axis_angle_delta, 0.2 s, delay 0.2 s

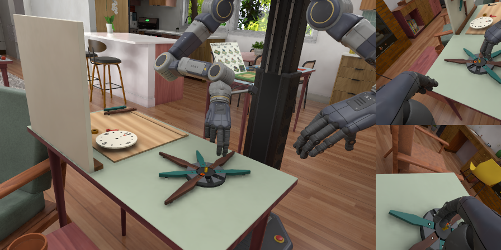R 374 82 853, 0 4 -100, 80 60 3, 43, tips 15 18 124, 24 76 126, 7 76 126, -10 41 62, -21 39 57. L 419 371 984, -16 -20 -97, -77 64 0, 96, tips 15 12 123, 21 -106 124, 4 -106 125, -13 -107 122, -28 -104 102. Base. Camera 1006 496 1217, -70 -62 -37, -68 73 6

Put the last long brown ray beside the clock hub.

right position: -1.3 -12.1 0.6; rotation: -0.03 0.00 -1.00 27.8; gripper: 4.4; thumb: -0.1 0.0 0.0; index: 0.0 0.0 0.0; middle: 0.0 0.0 0.0; ring: 0.0 0.0 0.2; little: 0.0 0.0 0.2
left position: 0.0 0.0 0.0; rotation: 0.98 -0.14 0.16 0.1
base: 0.0 0.0 0.0
